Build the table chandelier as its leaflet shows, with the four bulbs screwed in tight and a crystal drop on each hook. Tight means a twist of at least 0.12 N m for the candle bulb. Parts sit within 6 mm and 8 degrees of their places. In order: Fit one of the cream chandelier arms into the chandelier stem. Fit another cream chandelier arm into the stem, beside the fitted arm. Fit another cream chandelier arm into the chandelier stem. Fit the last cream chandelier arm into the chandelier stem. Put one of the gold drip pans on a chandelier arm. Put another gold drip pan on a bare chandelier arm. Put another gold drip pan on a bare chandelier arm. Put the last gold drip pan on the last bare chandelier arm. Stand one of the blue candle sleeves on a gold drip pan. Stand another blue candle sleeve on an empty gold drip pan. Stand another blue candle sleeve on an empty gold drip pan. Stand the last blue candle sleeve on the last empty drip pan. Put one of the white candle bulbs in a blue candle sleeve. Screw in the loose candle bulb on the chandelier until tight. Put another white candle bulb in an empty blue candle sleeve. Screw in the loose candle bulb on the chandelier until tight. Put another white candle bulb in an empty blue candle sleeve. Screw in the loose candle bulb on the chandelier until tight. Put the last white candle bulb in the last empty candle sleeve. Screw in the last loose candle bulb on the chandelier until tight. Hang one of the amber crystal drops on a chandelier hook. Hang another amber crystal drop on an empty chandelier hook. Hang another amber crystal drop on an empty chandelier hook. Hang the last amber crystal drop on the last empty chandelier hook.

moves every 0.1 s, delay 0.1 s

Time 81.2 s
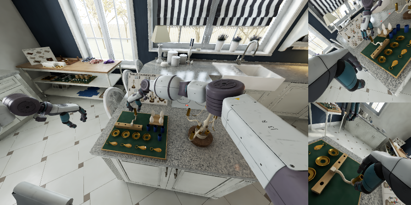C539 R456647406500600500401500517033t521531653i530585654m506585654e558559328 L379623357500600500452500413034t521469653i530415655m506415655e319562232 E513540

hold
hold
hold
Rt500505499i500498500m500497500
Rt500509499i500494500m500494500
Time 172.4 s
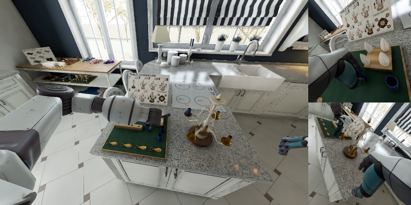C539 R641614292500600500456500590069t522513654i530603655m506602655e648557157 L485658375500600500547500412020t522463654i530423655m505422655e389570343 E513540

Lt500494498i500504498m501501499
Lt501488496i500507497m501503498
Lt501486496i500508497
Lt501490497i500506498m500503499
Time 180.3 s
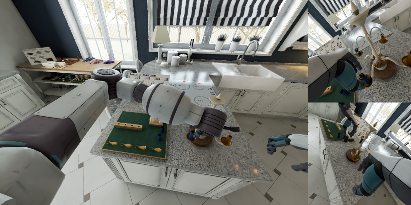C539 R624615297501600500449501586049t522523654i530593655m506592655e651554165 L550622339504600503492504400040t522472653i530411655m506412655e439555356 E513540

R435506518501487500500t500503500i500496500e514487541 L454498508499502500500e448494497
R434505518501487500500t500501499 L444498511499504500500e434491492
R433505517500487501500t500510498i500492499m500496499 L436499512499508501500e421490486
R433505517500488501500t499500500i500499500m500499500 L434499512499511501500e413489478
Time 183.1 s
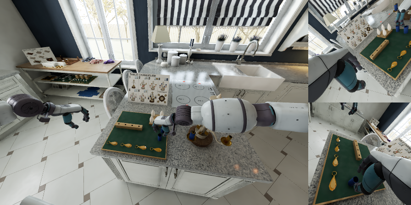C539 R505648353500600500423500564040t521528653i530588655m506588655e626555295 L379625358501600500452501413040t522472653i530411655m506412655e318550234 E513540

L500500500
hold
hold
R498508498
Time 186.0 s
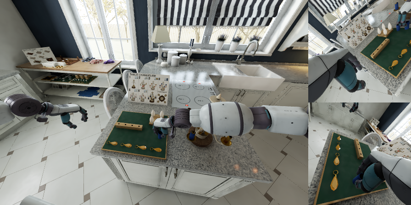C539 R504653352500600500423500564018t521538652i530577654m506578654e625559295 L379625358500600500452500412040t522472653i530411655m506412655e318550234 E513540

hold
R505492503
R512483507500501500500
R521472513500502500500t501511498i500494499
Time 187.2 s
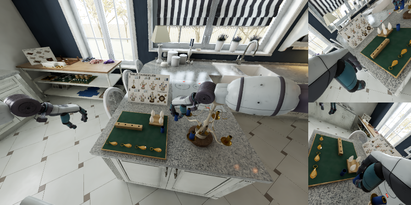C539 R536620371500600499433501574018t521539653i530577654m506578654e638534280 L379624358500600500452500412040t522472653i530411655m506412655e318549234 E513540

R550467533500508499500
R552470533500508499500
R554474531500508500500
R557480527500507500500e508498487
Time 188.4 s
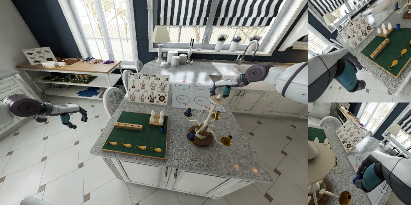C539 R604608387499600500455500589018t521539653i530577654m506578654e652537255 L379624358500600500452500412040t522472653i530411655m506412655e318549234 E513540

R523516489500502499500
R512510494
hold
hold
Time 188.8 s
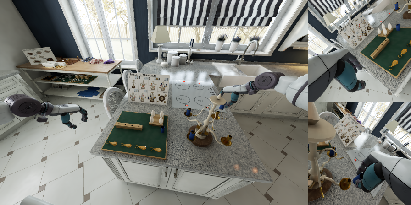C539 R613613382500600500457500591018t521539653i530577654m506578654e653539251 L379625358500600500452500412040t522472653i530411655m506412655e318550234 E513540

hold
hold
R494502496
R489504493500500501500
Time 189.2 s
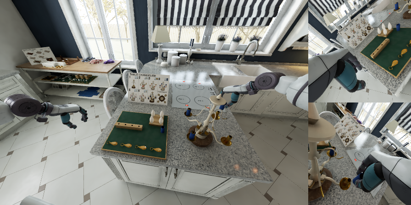C539 R612613382500600500458500591018t521539653i530577654m506578654e654539251 L379625358500600500452500412040t522472653i530411655m506412655e318550234 E513540

R487506491
R490506492501500501500
R493507495
R498508499
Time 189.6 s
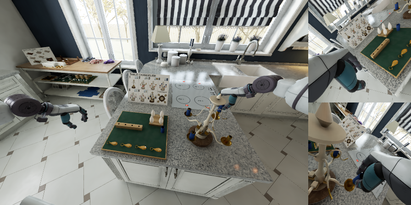C539 R608616379499600501458499591018t521539653i530577654m506578654e654540249 L379625358500600500452500412040t522472653i530411655m506412655e318550234 E513540

R499508500
R500508500
R500505500
hold
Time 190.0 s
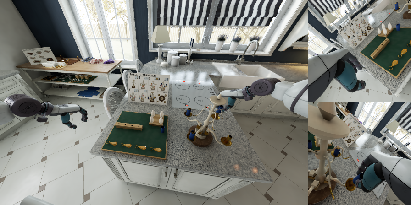C539 R608619379499600501457499591018t521539653i530577654m506578654e654541249 L379625358500600500452500412040t522472653i530411655m506412655e318550234 E513540

Rt501512497i500492498m500494498
hold
hold
R500510500e499500503
R499519500e499503504
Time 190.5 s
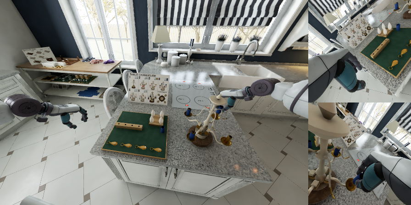C539 R608619379499600501457499591017t521539653i530576654m505577654e654541250 L379625358500600500452500412040t522472653i530411655m506412655e318550234 E513540

R499524500e499507505
R500522500e499508504
R501518500e499506503
R501514500
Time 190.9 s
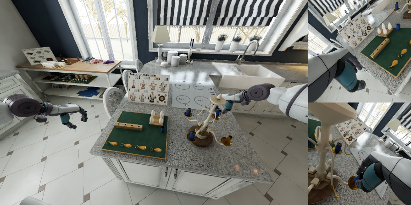C539 R607629379499600501457499590017t521539653i530576654m505577654e654543251 L379624357500600500452500412040t522472653i530411655m506412655e318549234 E513540

R500508499
R500503500
R500500500
hold
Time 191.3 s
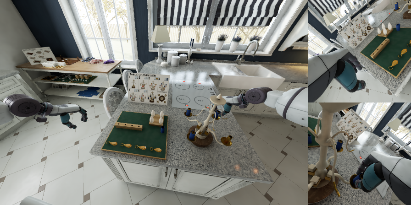C539 R608631379499600501458499591017t521539653i530576654m505577654e654544251 L379624357500600500452500412040t522472653i530411655m506412655e318549234 E513540

hold
Rt500506499i500496499m501497499
Rt500501500i500499500m500499500
Rt500499500i500501500m500501500
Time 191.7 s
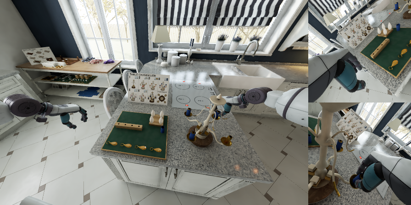C539 R607631379499600501457499591018t521538653i530576654m505577654e654544251 L379624357500600500452500412040t522472653i530411655m506412655e318549234 E513540

hold
Ri500501500m500501500
Rt500499500i500501500m500502500
Rt500495500i500506500m500506500
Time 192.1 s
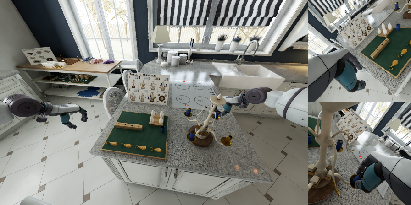C539 R608631379499600501457499591022t521536653i530578655m505579654e654544251 L379624357500600500452500412040t522472653i530411655m506412655e318549234 E513540

Rt500490500i500511500m500510500
Rt500492500i500509500
Rm501504500
hold
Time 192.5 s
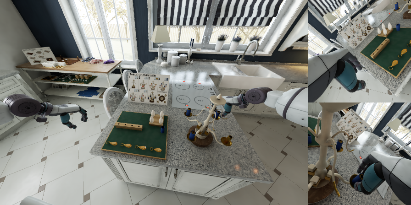C539 R608631379499600501457499591040t521528653i530588655m505588654e654544251 L379624357500600500452500412040t522472653i530411655m506412655e318549234 E513540

hold
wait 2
R500489500
R499479501
R497474503
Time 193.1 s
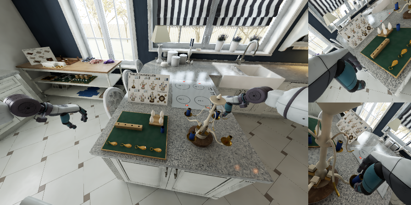C539 R607627379499600501457498591040t521528653i530588655m506588654e654543250 L379624357500600500452500412040t522472653i530411655m506412655e318549234 E513540

R494478504
R485478509e495489510
R476474516e492486518
R463469522e487483527
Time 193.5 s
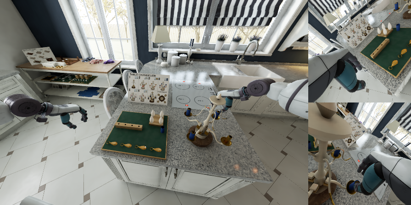C539 R600615384499600501457498591040t521527653i530588655m506588654e652539254 L379624358500600500452500412040t522472653i530411655m506412655e318549234 E513540

R453470523e484484533
R444470523e481482534
R440478517500501500500e479483534
R437490510500506500500e479483532
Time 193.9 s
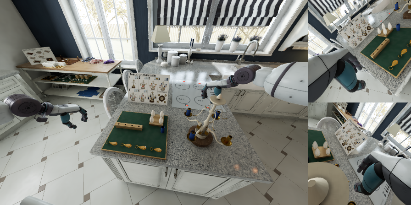C539 R581606392499600500458499591040t521527653i530588655m506588654e645532268 L379625358500600500452500412040t522472653i530411655m506412655e318550234 E513540

R437499503500512500500e479486530
R442510496499519500500e482502527
R449512493499523500500e485520524
R454518490499526500500e484532526
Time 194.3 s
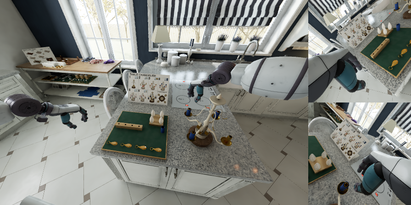C539 R558608392499600499480501598040t521527653i530588655m506588654e638532280 L379625358500600500452500412040t522472653i530411655m506412655e319550234 E513540

R454524487499530500500e477528532
R453527485500534499500e468519539
R450532481501537498500e458517545
R448539477501539498500e449524549
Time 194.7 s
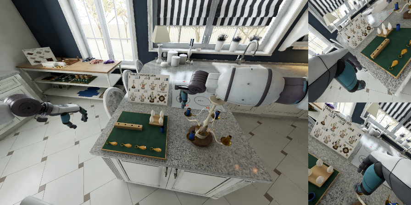C539 R539618386498600499525502597040t521527653i530588655m506588654e626541294 L379624358500600500452500412040t522472653i530411655m506412655e318549234 E513540

R448544474501535498500e445530546
R451547472500530498500e444534540
R457547472500519498500e452534530
R463544474499509499500e463531520
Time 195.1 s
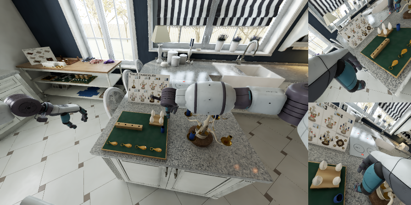C539 R519636376499600501562500578040t521527653i530588655m506588654e607555310 L379625358500600500452500412040t522472653i530411655m506412655e319550234 E513540

R472537479499502499500e474525512
R479528484e482519508
R488518490e489512504
hold
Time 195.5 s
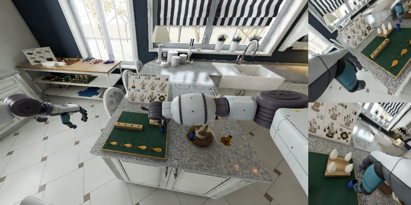C539 R509648369500600500564500577040t521527653i530588655m506588654e598563314 L379625358500600500452500412040t522472653i530411655m506412655e318549234 E513540

R500501500
hold
hold
hold
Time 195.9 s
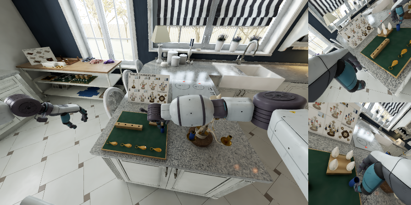C539 R509649369500600500564500577040t521527653i530588655m506588654e598563314 L379625358500600500452500412040t522472653i530411655m506412655e318550234 E513540

R500507501
R501515500
R501520500
R501518500
R500518500e497507500
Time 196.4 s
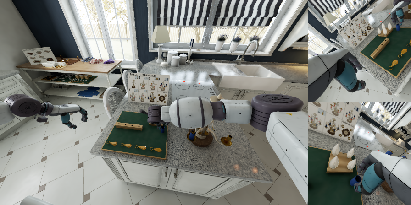C539 R510655369500600500564500577040t521527653i530588655m506588654e598567314 L379625358500600500452500412040t522472653i530411655m506412655e318550234 E513540

R500517499
R500510500
hold
hold
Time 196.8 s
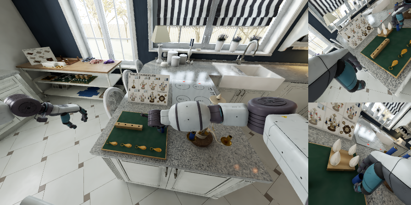C539 R510660369500600500564500577040t521527653i530588655m506588654e597569314 L379625358500600500452500412040t522472653i530411655m506412655e318550234 E513540

hold
hold
Rt500505500i500497500m500497500
Rt500508500i500493500m500493500
Rt500511500i500490500m500490500
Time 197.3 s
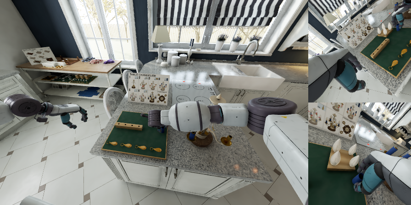C539 R510660369500600500564500577034t521531653i530586655m506585654e597569314 L379625358500600500452500412040t522472653i530411655m506412655e318550234 E513540

Rt500511500i500489500m500489500
Rt501501500i500499500m499500500
Rt501504498i499497498m500500499
Rt502510497i499494498m500499499
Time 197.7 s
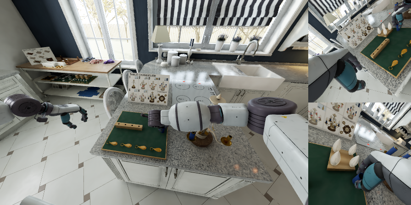C539 R510660369500600500564500577022t521537653i530580655m506580654e597569314 L379625358500600500452500412040t522472653i530411655m506412655e318550234 E513540

Rt501509497m500498499
R500498500t500506499i500495499
R500494500t500507498i500494498
R500488500m500498499
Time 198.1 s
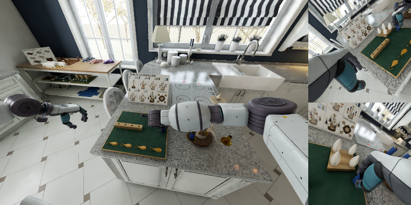C539 R510659369500600500564500577019t521539652i530579654m506579654e597569314 L379625358500600500452500412040t522472653i530411655m506412655e318550234 E513540

R500483500t501509498i500493498m500497499
R500484500
R500491500
R500498500t502510497
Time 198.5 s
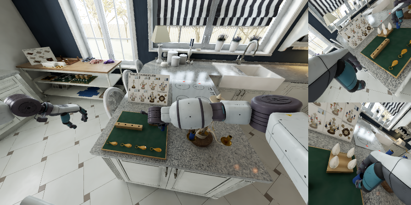C539 R510653369500600500564500577019t521539653i530578654m505578654e598566314 L379625358500600500452500412040t522472653i530411655m506412655e318550234 E513540

Rm501497499
Ri499493498
R501499499t501510498i499492498
R504491496m500496499e505491499
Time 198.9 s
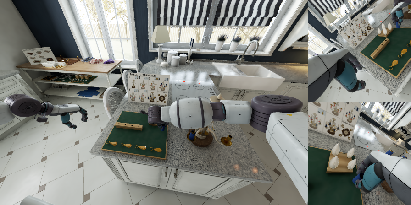C539 R510653369500600500564500577018t521539652i530578654m506578654e598566314 L379625358500600500452500412040t522472653i530411655m506412655e318549234 E513540

R509482492t501511497e512486496
R516470487t502512497i500491498e521480492
R523464481t502513497e528478487
R530455477i500491497e535473482
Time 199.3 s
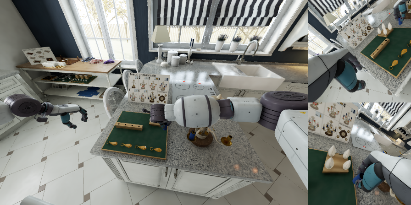C539 R516643364500600500564500577018t521539653i530578655m506578654e606559310 L379625358500600500452500412040t522472653i530411655m506412655e318549234 E513540

R533450473e538469477
R536450471e540469473
R538451470e541470469
R540453469499502500500e541472465
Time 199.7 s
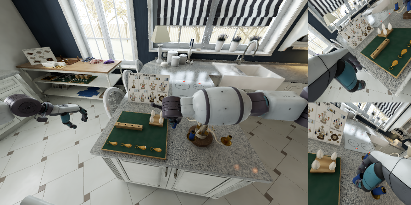C539 R531621351500600501564500577018t521539653i530578654m506578654e621547299 L379625358500600500452500412040t522472653i530411655m506412655e318549234 E513540

R543455468499505500500e540474461
R546459467497507501500e540478456
R550466467496509503500e541483450
R555474468495511504500e542489443
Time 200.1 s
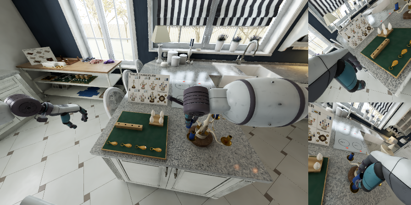C539 R550605337496600499571504570018t521539653i530578654m506578654e638538281 L379625357500600500452500412040t522472653i530411655m506412655e318549234 E513540

R559480470496513503500e540494439
R563490474497514501500e534498439
R564500480499513498500e529503441
R565509488500513496500e523508447
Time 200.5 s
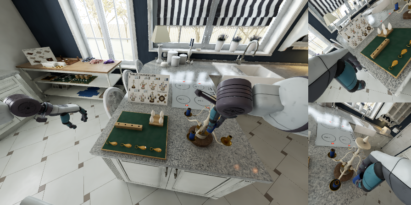C539 R574602327495600497583506556018t521539653i530578654m506578654e652538256 L379624358500600500452500412040t522472653i530411655m506412655e318550234 E513540

R564515495502512495500e518510452
R559520500502510495500e514511460
R551519503502508496500e510509467
R539518504501505498500
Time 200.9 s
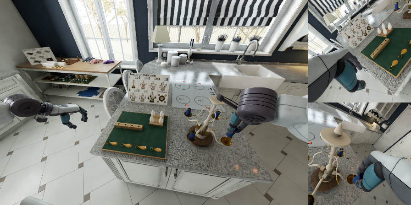C539 R597609327499600500589501545018t521539653i530578654m506578654e657542238 L379624358500600500452500412040t522472653i530411655m506412655e318550234 E513540

R527515505500504499500
R514510503500502499500
R505503502
hold
